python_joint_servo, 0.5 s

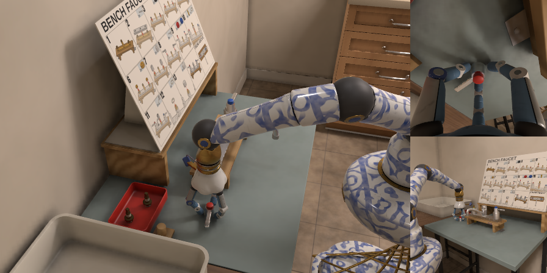R joints -41 55 -40 74 37 64 156, 597 186 19, -1 1 -100, -93 -36 1, 37, tips 0 -26 147, 23 14 147, -23 13 147. Torso joints 461. Base. Camera 463 954 871, 14 -78 -61, -99 -17 -2
arm.servo_j([-0.715, 0.968, -0.696, 1.285, 0.644, 1.120, 2.730])
arm.gripper.move(0.037)
arm.move_thumb(0.000, -0.026, 0.147)
arm.move_index(0.023, 0.014, 0.147)
arm.move_middle(-0.023, 0.013, 0.147)
torso.move(0.461)
base.move(0.000, 0.000, 0.000)

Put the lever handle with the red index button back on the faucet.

arm.gripper.move(0.019)
arm.move_thumb(0.000, -0.016, 0.147)
arm.move_index(0.016, 0.009, 0.147)
arm.move_middle(-0.014, 0.008, 0.147)
